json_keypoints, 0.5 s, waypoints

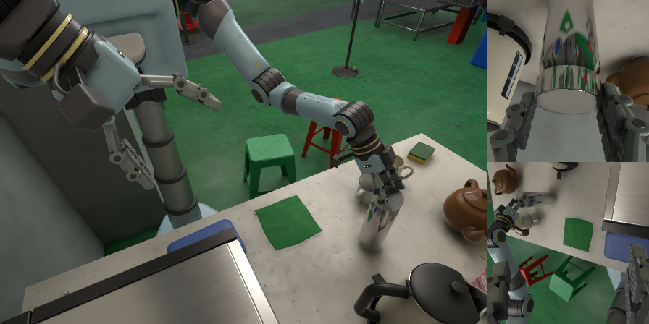R 646 35 554, 5 53 -85, 10 -84 -53, 104. L 655 495 217, 49 30 -82, -53 85 0, 63. Camera 939 10 768, -70 25 -67, 39 92 -7
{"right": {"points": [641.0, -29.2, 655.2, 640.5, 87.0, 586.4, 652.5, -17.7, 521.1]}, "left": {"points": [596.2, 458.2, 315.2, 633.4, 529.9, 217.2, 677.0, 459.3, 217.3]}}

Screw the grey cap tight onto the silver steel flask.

{"right": {"points": [641.3, -29.2, 654.9, 640.7, 87.1, 586.1, 652.7, -17.7, 520.8]}, "left": {"points": [596.3, 458.2, 315.3, 622.7, 547.3, 217.2, 687.9, 441.8, 217.3]}}
